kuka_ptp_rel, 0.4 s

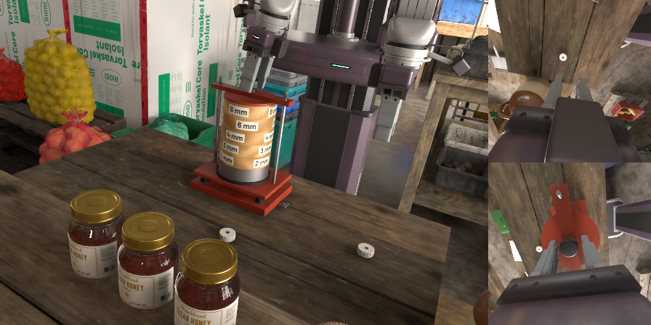R joints -32 8 34 108 -17 37 -44, 337 -63 1032, 1 -20 -98, -100 0 -1, 45. L joints 9 1 50 97 0 33 -96, 379 239 1013, 0 0 -100, -100 -6 0, 30. Torso joints 792. Base. Camera 1095 343 1241, -80 -43 -42, -51 86 9

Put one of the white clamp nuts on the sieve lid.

R: PTP_REL {A1 0.85, A2 -1.68, A3 -1.08, A4 1.08, A5 2.40, A6 0.57, A7 -3.04}
R: GRIP(50.1)
L: PTP_REL {A1 -10.44, A2 13.25, A3 0.57, A4 -10.47, A5 -0.41, A6 -3.47, A7 34.73}
L: GRIP(56.1)
